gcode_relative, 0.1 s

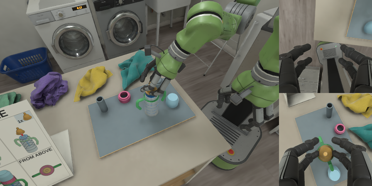R 568 -256 175, 43 -36 -83, -64 -77 0, 28, tips 18 -22 146, 18 22 146, -18 23 146, -18 -23 147. L 453 2 166, 0 -1 -100, -22 -98 1, 67, tips 18 42 147, 18 -41 147, -18 -41 147, -18 42 147. Base. Camera 802 7 563, -38 -51 -77, -75 66 -7

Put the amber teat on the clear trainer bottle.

T1 G91 G1 X0.1 Y-0.3 Z-3.6 A0.0 B0.0 C0.0 S28.0
T2 G91 G1 X0.0 Y0.0 Z0.0 A0.0 B0.0 C0.0 S68.0
